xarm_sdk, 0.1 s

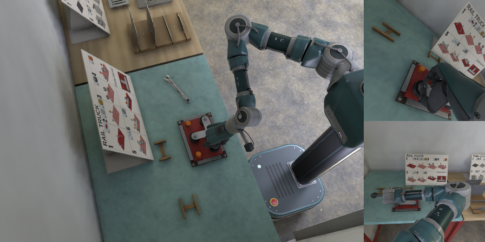R 480 -99 50, 1 0 -100, 99 -12 1, 2, tips 18 34 106, 19 58 108, 7 45 63, -10 42 56, -22 41 51. Base. Camera 731 291 1245, -12 -40 -91, -96 29 0
arm.set_servo_cartesian([479.6, -99.3, 50.2, 179.3, 0.2, 83.3])
arm.set_gripper_position(20)
arm.move_thumb(17.5, 34.1, 106.5)
arm.move_index(18.7, 57.6, 108.2)
arm.move_middle(6.7, 45.1, 63.2)
arm.move_ring(-10.4, 42.5, 56.1)
arm.move_little(-21.8, 41.5, 51.1)
base.move(0.0, 0.0, 0.0)

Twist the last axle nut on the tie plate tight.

arm.set_servo_cartesian([479.4, -100.9, 48.7, 179.5, 0.6, 76.8])
arm.set_gripper_position(0)
arm.move_thumb(20.4, 53.8, 95.1)
arm.move_index(22.4, 39.5, 95.8)
arm.move_middle(6.8, 44.3, 62.8)
arm.move_ring(-10.6, 42.7, 55.7)
arm.move_little(-21.2, 40.7, 51.8)
base.move(-0.1, -0.1, 0.0)
